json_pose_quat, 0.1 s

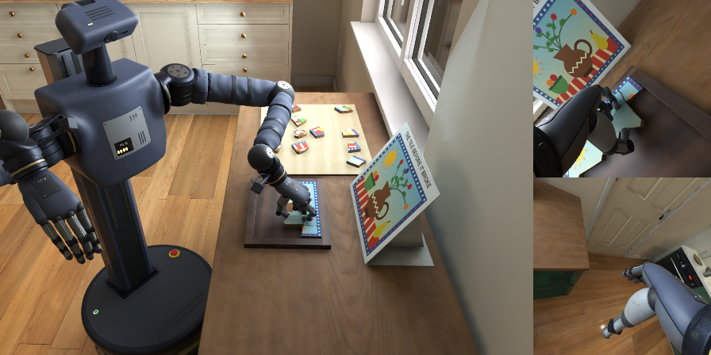R 420 -321 313, 0 0 -100, 100 0 0, 96, tips 15 -12 123, 21 106 124, 4 106 125, -13 107 122, -28 104 102. L 530 231 20, 0 1 -100, -91 -41 -1, 24, tips 16 -20 107, 16 -73 108, 6 -45 63, -10 -42 56, -22 -42 51. Base. Camera 1071 -532 891, -51 60 -61, 77 64 -1
{"right": {"position": [0.420, -0.321, 0.313], "rotation": [0.000, -0.707, -0.707, 0.000], "gripper": 0.096, "thumb": [0.015, -0.012, 0.123], "index": [0.021, 0.106, 0.124], "middle": [0.004, 0.106, 0.125], "ring": [-0.013, 0.107, 0.122], "little": [-0.028, 0.104, 0.102]}, "left": {"position": [0.530, 0.231, 0.020], "rotation": [0.005, -0.840, 0.543, 0.001], "gripper": 0.024, "thumb": [0.016, -0.020, 0.107], "index": [0.016, -0.073, 0.108], "middle": [0.006, -0.045, 0.063], "ring": [-0.010, -0.042, 0.056], "little": [-0.022, -0.042, 0.051]}, "base": [0.000, 0.000, 0.000]}

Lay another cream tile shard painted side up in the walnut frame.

{"right": {"position": [0.420, -0.320, 0.313]}, "left": {"gripper": 0.009, "thumb": [0.016, -0.021, 0.107], "index": [0.017, -0.071, 0.108], "middle": [0.006, -0.045, 0.064], "ring": [-0.010, -0.043, 0.056], "little": [-0.021, -0.042, 0.050]}}
